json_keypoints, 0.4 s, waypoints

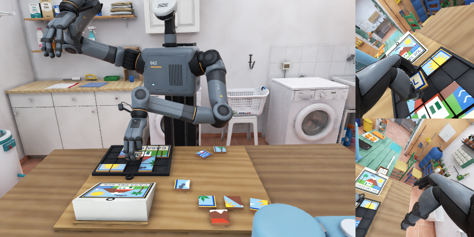R 562 -200 453, 0 0 -100, 100 0 0, 96, tips 17 -13 122, 29 106 123, 6 107 125, -18 107 121. L 531 -3 70, -5 -1 -100, -99 -16 5, 46, tips 16 -15 123, 26 -77 124, 6 -77 125, -13 -42 57. Base. Camera 1251 410 497, -90 -29 -34, -29 96 -3
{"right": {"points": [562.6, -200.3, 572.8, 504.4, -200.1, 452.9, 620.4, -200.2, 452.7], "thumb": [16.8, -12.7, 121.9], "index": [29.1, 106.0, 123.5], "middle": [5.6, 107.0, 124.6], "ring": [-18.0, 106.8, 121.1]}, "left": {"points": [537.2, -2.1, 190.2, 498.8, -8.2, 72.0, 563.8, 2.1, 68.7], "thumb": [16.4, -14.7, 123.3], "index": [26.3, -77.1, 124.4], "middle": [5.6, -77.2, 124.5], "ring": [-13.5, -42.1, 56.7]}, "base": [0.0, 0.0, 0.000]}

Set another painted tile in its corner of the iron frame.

{"right": {"points": [562.2, -199.8, 572.4, 504.0, -199.5, 452.4, 620.0, -199.7, 452.3], "index": [29.1, 105.9, 123.5]}, "left": {"points": [476.2, -97.3, 186.9, 442.8, -104.6, 69.1, 492.9, -93.6, 65.4], "thumb": [17.5, -22.5, 122.7], "index": [26.3, -73.4, 124.7], "middle": [5.6, -73.4, 123.9], "ring": [-13.2, -41.3, 57.1]}, "base": [-0.1, 0.0, 0.000]}
